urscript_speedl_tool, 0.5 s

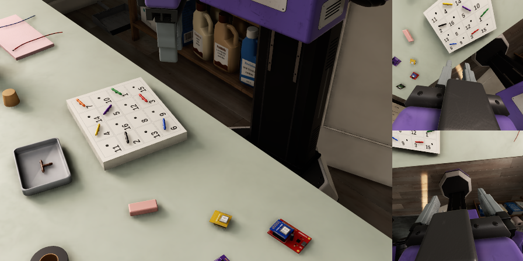R -91 362 936, 0 100 0, -74 0 68, 94. L -44 409 686, 1 100 0, 17 0 99, 29. Camera 579, 0 65 76, 100 1 0

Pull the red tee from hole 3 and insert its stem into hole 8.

speedl(in_tool([0.000, 0.000, 0.000, 0.00, 0.00, 0.00]), a=5) # right
rq_move(0) # right
speedl(in_tool([0.112, 0.058, 0.173, 0.01, 0.00, 1.13]), a=5) # left
rq_move(190) # left
